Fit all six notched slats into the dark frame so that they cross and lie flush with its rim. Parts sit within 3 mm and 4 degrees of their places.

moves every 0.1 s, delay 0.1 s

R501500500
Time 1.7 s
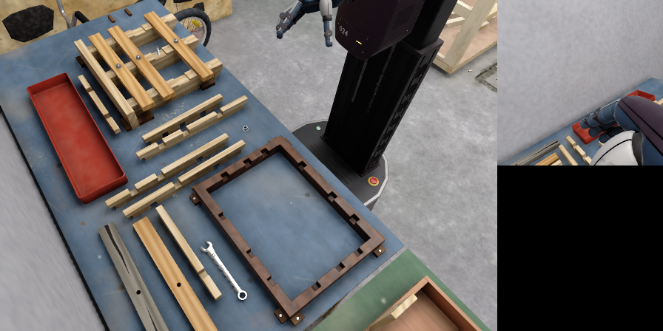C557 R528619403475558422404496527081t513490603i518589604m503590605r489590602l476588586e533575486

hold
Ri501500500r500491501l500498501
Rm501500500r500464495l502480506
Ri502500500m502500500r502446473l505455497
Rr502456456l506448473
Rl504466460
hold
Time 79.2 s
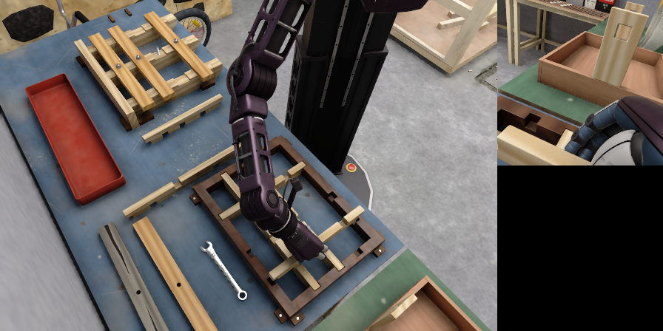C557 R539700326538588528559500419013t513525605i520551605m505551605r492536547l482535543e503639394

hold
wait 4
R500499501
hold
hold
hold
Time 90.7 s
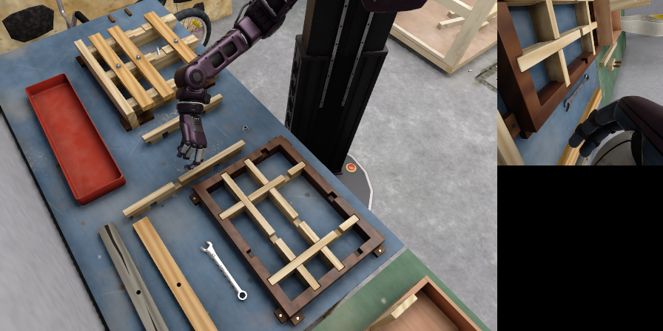C557 R461695380450578462560499420031t513517605i520561605m505561605r492534555l482533550e512648460

R502514500
R502507500
hold
hold
hold
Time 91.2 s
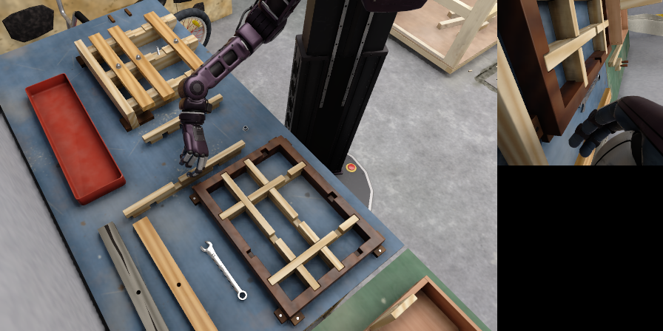C557 R461702380450578462560500420031t513517605i520561605m505561605r492534555l482533550e513649457

hold
hold
R500499500
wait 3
R500504499
R500510499
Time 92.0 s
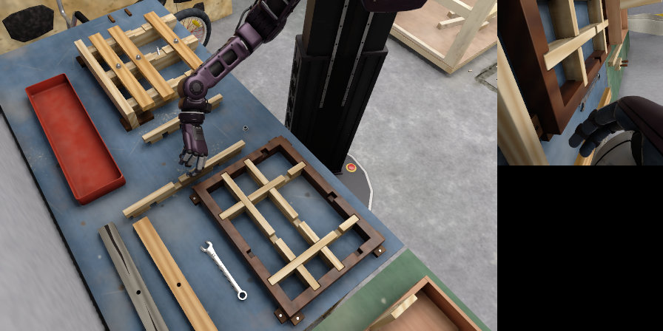C557 R461702380450578462560500420031t513517605i520561605m505561605r492534555l482533550e512649458

R501516499
R501519499
R501519500
R501515500
R501510500
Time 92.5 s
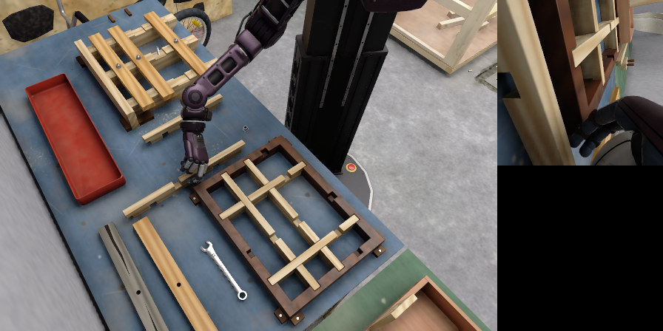C557 R460710380450578462560500420031t513517605i520561605m505561605r492534555l482533550e512650454

R501506499
R501503499
hold
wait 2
Rt500507499i500495500m500495500
hold
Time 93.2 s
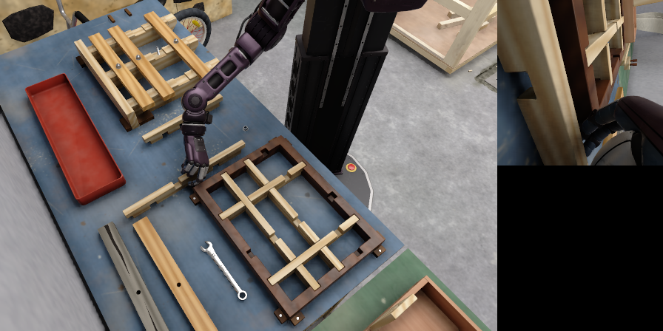C557 R460713380450578462560500420031t513517605i520561605m505561605r492534555l482533550e512651452

Rt500506500i500495500
Rt500504500i500495500m500495500
Rt500503500i500495500m500495500
Rt500504500i500495500m500495500
Rt500499500i500498500
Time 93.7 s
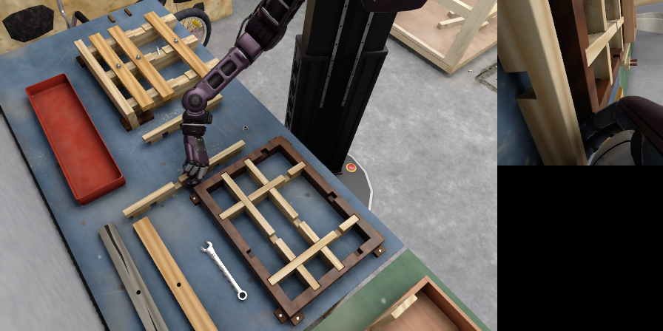C557 R460713380450578462560500420017t513524605i520554605m505554605r492534555l482533550e513651452

Rt500505499i499498499m500498499
Rt501511497i499496498m500497498r500500498l500500498
Rt501515495i499494498m500495497
R501499500r500500498l501500498
R501498500t501513496i499493498m500494498r500500498l501500498
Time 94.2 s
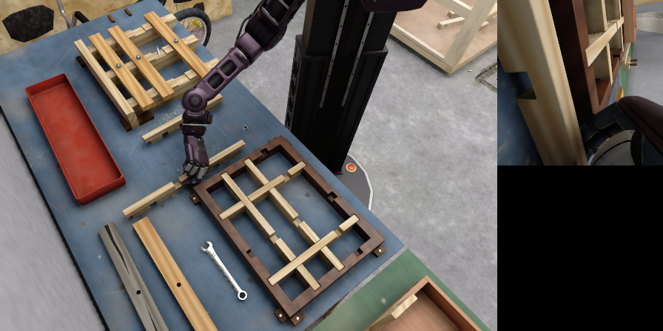C557 R460713380450578462560500420014t513526604i520552605m505552605r492534554l482533549e513651452

R501495499r500500498
R501492499m499493498r500500498l500500498e503500502
R501486500r500500498l500500498
R502477500
R503470499r500500498l500500498
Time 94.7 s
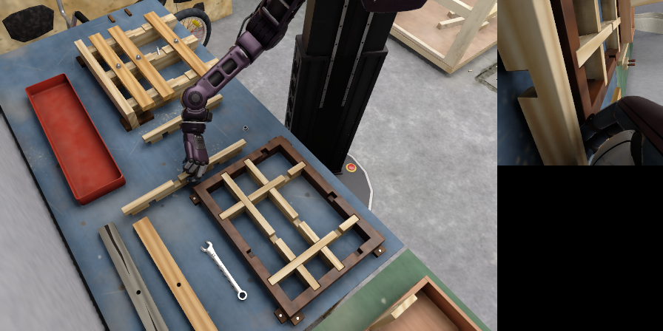C557 R460710380450578462560500420013t513526604i520552605m505552605r492534551l483533546e513651453

R505467499500498500500
R513470497500493500500
R523477495500486500500r499501498l500501499
R535485493500480500500
R545493491500474500500e496497504
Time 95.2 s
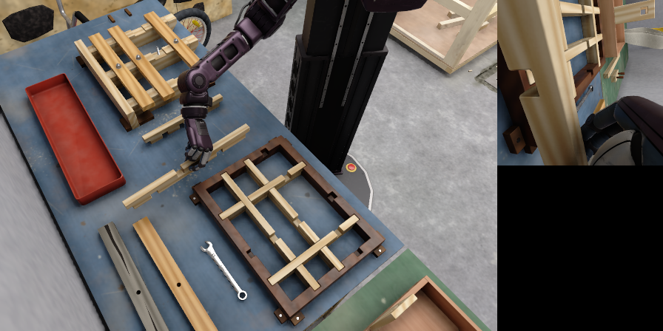C557 R466695379454578458568500427013t513526604i520552605m505552605r492534549l482533544e512647461

R550498489500470500500
R553500488500468500500
R554500488500468500500
R554500488500468500500
R553500487500468499500e483498483
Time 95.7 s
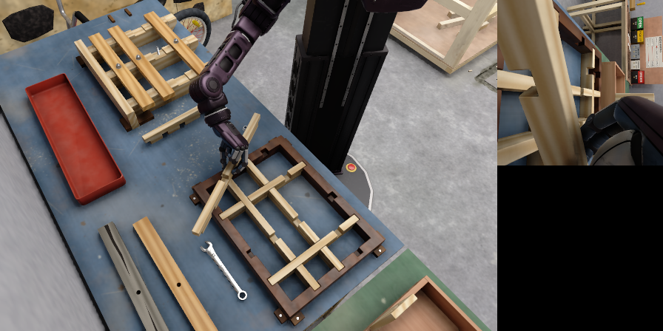C557 R492694373481578441595501470013t513526604i520552605m505552605r491535547l482534543e508646461

R553499487500468499500e471493478
R554499486500468500500e467492472
R554500487500468500500e470493464
R551502487500470499500e478496458
R546505489500473499500e484497456
